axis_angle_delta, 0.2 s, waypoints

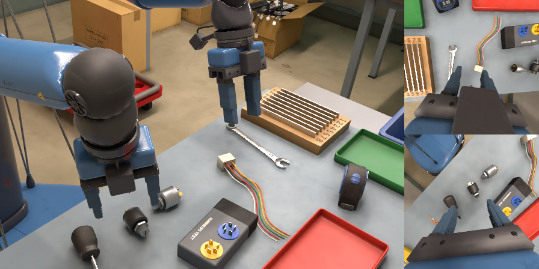R 545 -228 882, -6 24 -97, 70 70 13, 69. L 589 66 891, 32 -17 -93, -39 -92 3, 46. Camera 854 -620 1353, -37 73 -58, 87 49 7

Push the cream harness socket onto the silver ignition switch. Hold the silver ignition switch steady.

right position: -0.2 1.3 -0.1; rotation: 0.26 0.16 -0.95 8.9; gripper: 6.6
left position: -0.4 -1.6 -1.8; rotation: -0.20 -0.70 -0.68 5.8
